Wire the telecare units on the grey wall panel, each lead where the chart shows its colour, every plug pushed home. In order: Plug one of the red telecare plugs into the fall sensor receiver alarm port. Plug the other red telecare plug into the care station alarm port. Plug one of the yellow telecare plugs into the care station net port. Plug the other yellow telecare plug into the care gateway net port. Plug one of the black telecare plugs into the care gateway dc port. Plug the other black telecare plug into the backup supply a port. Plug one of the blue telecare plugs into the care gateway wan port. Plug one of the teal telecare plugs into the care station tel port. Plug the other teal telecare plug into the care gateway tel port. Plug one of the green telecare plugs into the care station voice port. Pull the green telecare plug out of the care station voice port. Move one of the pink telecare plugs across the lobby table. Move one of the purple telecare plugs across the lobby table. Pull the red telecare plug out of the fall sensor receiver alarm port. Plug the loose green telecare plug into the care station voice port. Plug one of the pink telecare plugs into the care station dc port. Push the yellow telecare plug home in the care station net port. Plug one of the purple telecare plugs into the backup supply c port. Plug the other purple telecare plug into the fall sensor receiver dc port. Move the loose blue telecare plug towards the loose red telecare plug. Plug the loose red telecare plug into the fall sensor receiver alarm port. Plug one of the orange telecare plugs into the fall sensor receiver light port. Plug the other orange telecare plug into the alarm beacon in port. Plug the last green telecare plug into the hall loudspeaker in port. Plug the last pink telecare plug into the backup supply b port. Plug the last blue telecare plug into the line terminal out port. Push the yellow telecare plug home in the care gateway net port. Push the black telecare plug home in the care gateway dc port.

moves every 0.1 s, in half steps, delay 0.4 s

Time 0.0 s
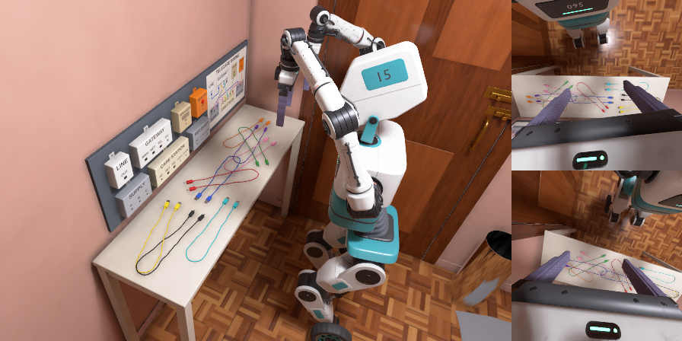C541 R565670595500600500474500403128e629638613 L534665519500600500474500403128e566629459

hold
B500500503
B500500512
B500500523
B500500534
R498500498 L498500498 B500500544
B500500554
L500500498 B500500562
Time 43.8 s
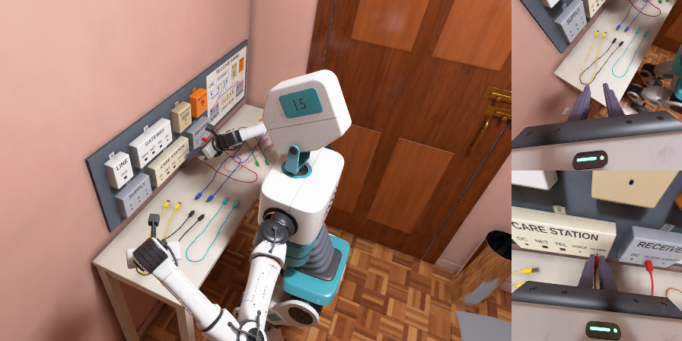C541 R441747557429562533541500591012e536726591 L441721408485581557597500526031e506709341

hold
hold
R493500505
R504500501
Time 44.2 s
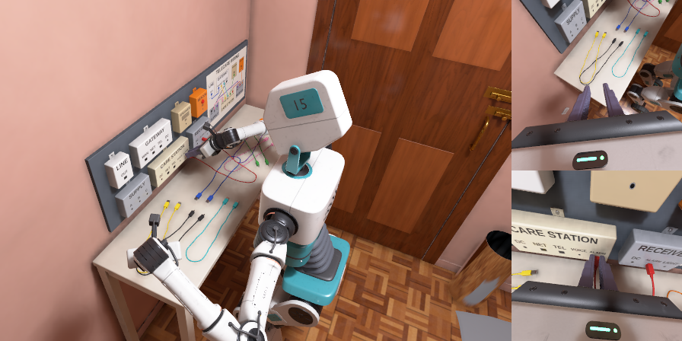C541 R439747558429563532541500591012e535724590 L441721408485581557597500526031e506709341

R504500499
hold
R504498499
hold
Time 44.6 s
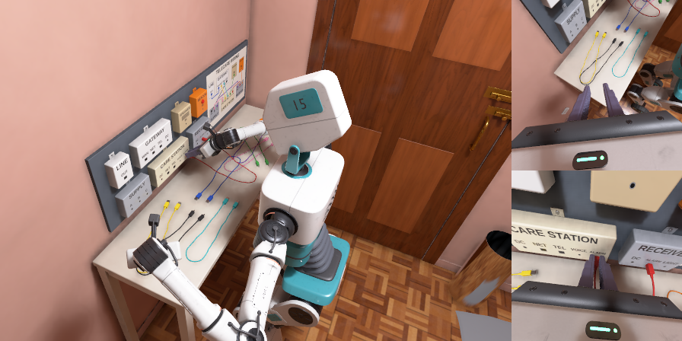C541 R439747558428562532541500591012e535725591 L441721408485581557597500526031e506709341

R504498499500500498519
R502500500
R500500500
hold
R500500500
hold
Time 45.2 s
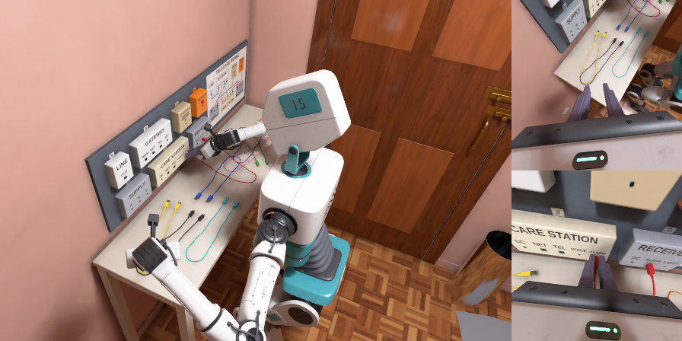C541 R439747558428561532541500591012e536725591 L441721408485581557597500526031e506709341

hold
hold
hold
R509492496 L497506514
R522482490498500500500 L494512531502500502500
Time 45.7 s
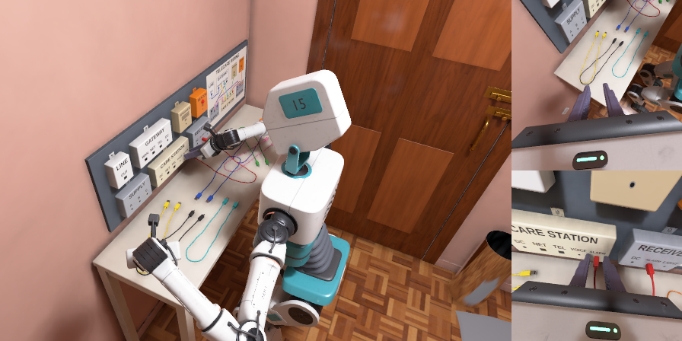C541 R439747558428562533541500591031e535725591 L441721408485581557597500526031e506709341

R542472484496502497500 L490520555506502503500
R559468477497506493500 L485528577508502501500
R573472471494510489500e489450502 L483534588508500501500
R583478471491514482500e489420504 L482536594507500503500
R588476488491514482500e508414512 L484534597509500504500
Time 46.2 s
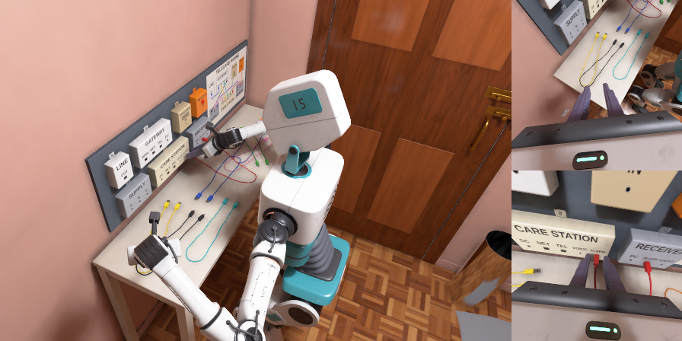C541 R444743556429563532542501591031e536724591 L439724415484580558597500525031e504709341

R591472505492512486500e537416521 L482536596509500504500
R593466524494508489500e562430528 L482536596509502504500
R593462536496506491500e576458531 L482536594510502502500
R592458540497504493500 L482534596510500502500
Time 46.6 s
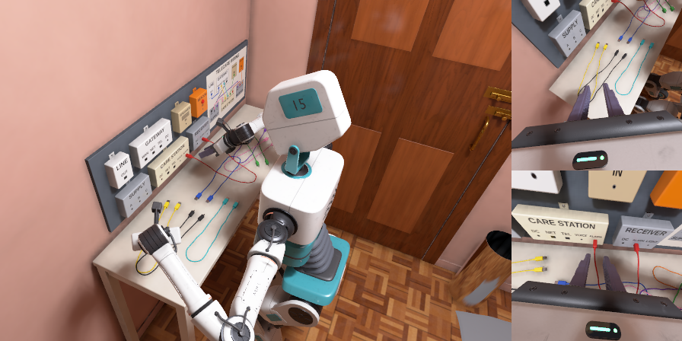C541 R459738551437570534548501588031e534714592 L436731433484577562597500525031e499708343

R592458540497504493500 L482534596509500504500
R592458540497504493500 L482536596509500504500
R592458542497504493500 L482536596509500504500
R592458542497504495500 L482536596509500504500
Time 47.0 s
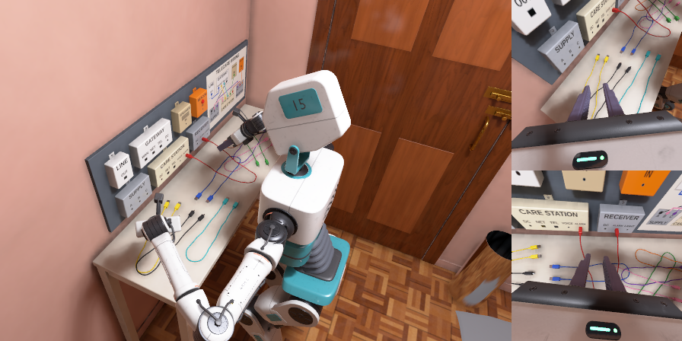C541 R479730557443575535553501585031e547700598 L432739454484572567597499524031e487707348

R592458542497504495500 L480536594509500504500
R592460540497504493500 L481534590508500501500e444512561
R592462542497506493500 L482530582508500501500
R591474548497506493500 L486522563506500503500
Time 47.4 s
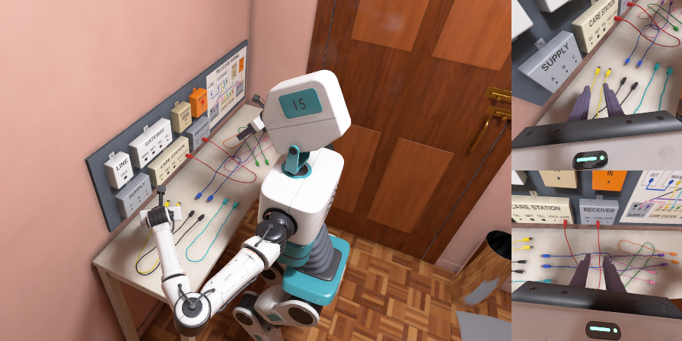C541 R502719566447577535555501583031e572698602 L428748478483567573597500523031e470710360

R590488552495504493500 L491516539504498503500
R591504556495504495500 L494506519
R589516558497504495500
R588522560497506493500
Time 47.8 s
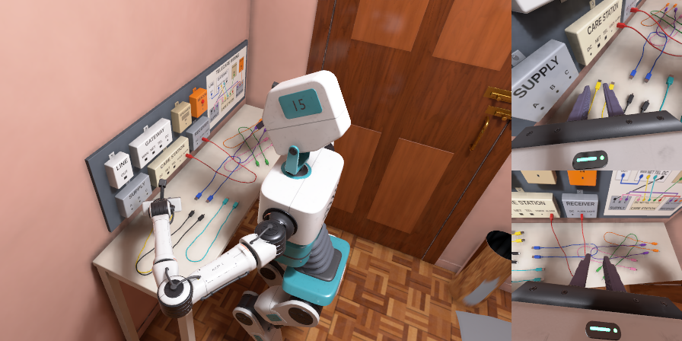C541 R519712574450580535558500582031e588699601 L425754494483563576598499522031e461712370

R588522560497506493500e613530409
R586520561497504495500e605514396
R586520559497504495500e590498391
R585520557497506495500e570488397
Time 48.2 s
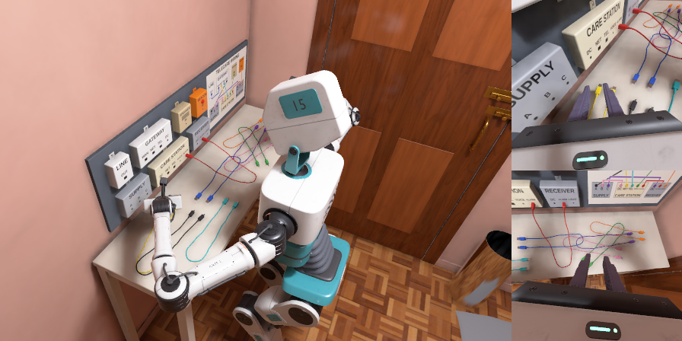C541 R542715589455583533561501580031e622710587 L424755498482562576597500523031e458714374

R579516554499506496500e549486416
R561512542501504496500
R538510527
R518506514500502498500
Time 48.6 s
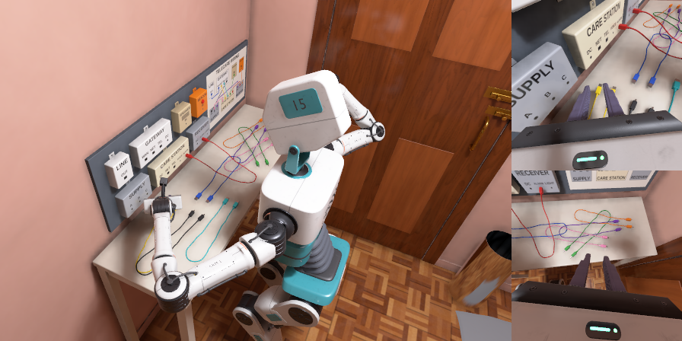C541 R558719600459585532563501578031e639712570 L424755498482562576597500523031e458713374

hold
L500500500
hold
L500502502502500500508
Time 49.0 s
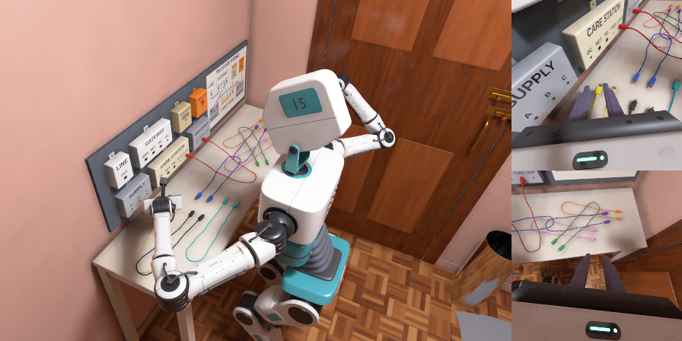C541 R570721608461586532564501576031e646711557 L424755498482562576597500523031e458713374

L497510516502502500500
L492520529
L490538541
L490552543
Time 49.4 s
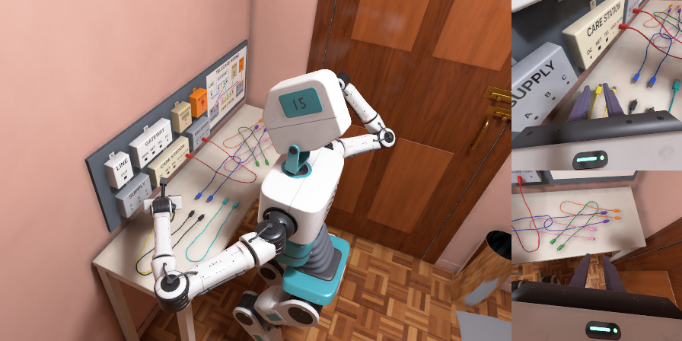C541 R570721608462586532565500576031e646711557 L424755498482562576597500523031e458713374

L492558529500502500500
L495556513
L497542504
L500524502
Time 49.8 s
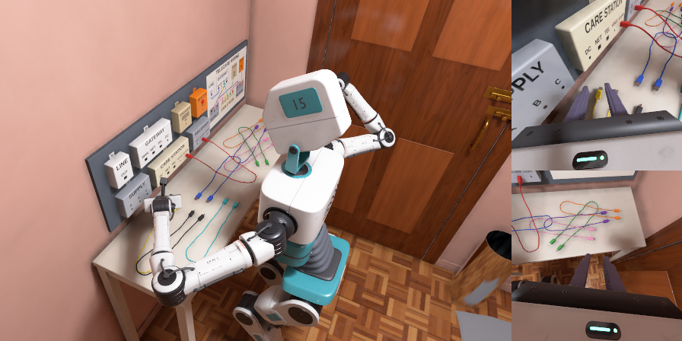C541 R570721608462586533565500576031e646711557 L422763506483561577598500522039e454717382

hold
hold
hold
L500500500500498500461
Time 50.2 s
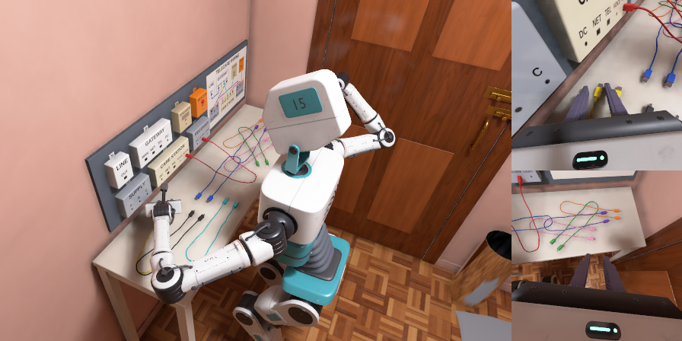C541 R570721608462587533565500576031e646711557 L422772508483562577598500521039e454721384

hold
hold
hold
hold
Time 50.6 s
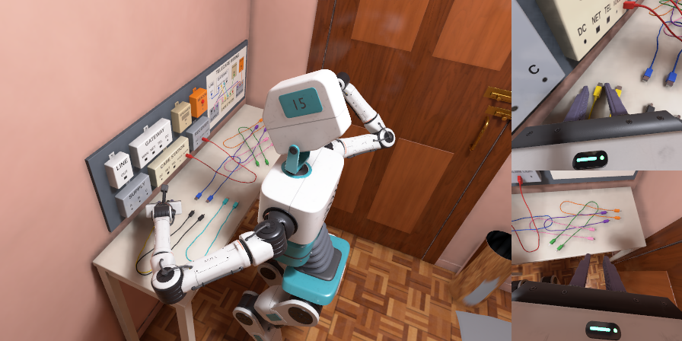C541 R570721608462586533565500576031e646711557 L422773508483561577598500521039e454721384

hold
hold
hold
hold
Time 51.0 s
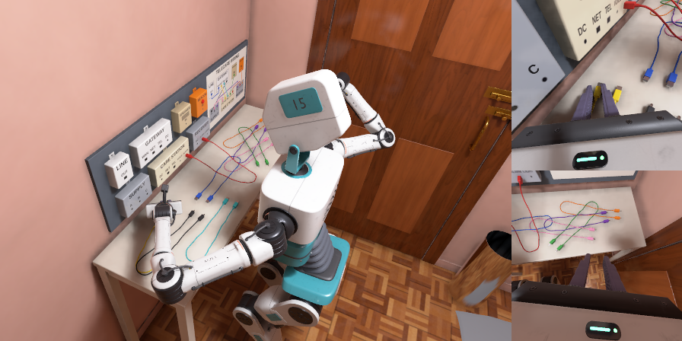C541 R570721608462586533565500576031e646711557 L422773508483561577598500522014e454721384

hold
L500488498
L500474498
L502456502500496500500
L507448505500492500500
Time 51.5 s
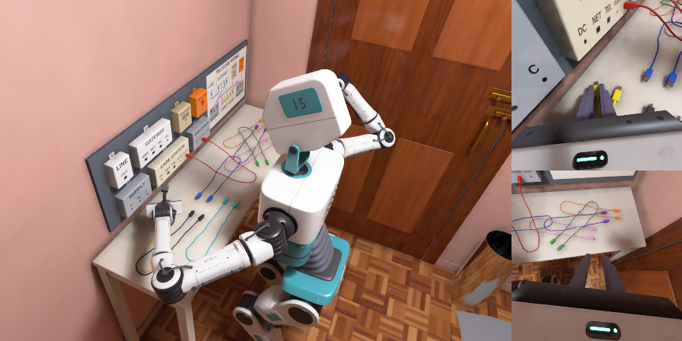C541 R570721608462586533565500576031e646711557 L422773508483561577598500522014e454721384

L514454511500482500500
L520464514500474500500
L525472519500466500500e487500528
L525474519500462500500e482502543
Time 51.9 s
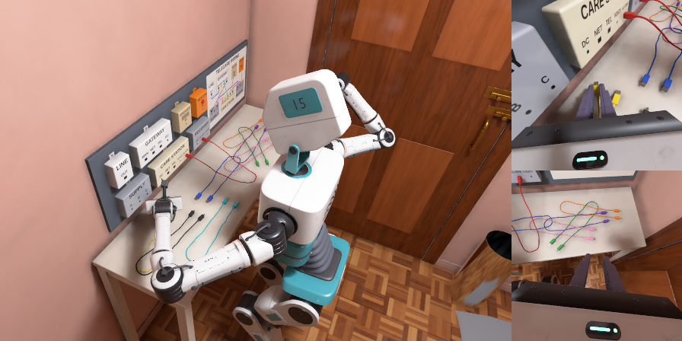C541 R570721608462586533565500576031e646711557 L423764508480561576597500525014e454718384

L525474519500462500500e479504555
L525476519502462500500
L527478519502460500500
L527478519500460500500
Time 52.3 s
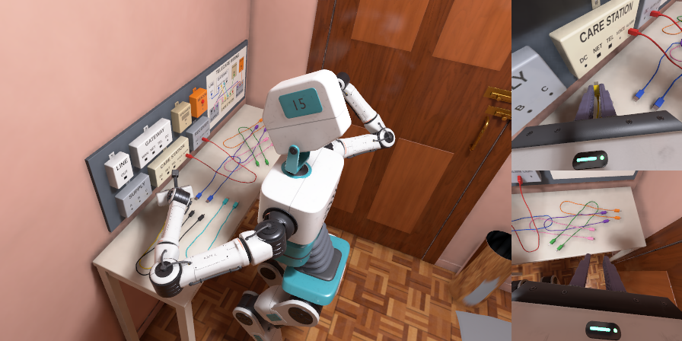C541 R570721608462587533565500576031e646711557 L427758511465562571590500544014e452718387

L527476517500462500500
L525478517500462500500
L521478518500462500500e502484606
L517482519498466500500e506470595
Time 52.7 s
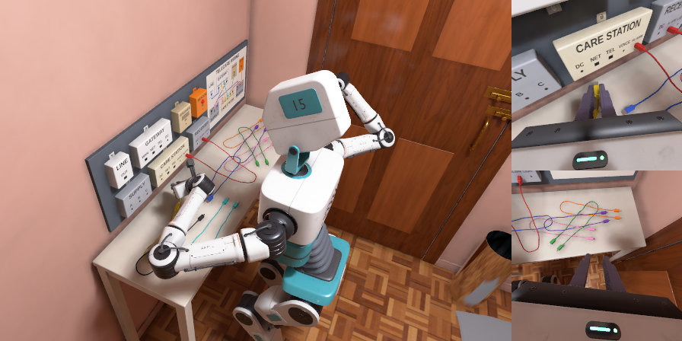C541 R570721608462587533565500576031e646712557 L433753515446561558573500568014e447719402

L500488520498474500500e507460569
L482494521500484500500e505460538
L472498517500492500500e501464515
L473502513e500478500
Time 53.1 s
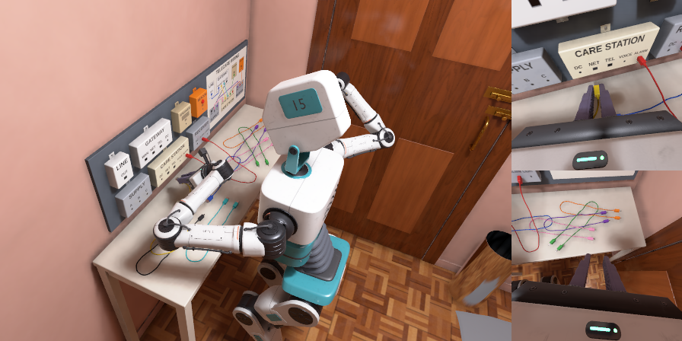C541 R570721608462587533565500576031e646711557 L438747520431561538548500588014e447715430

L482502507
hold
hold
hold
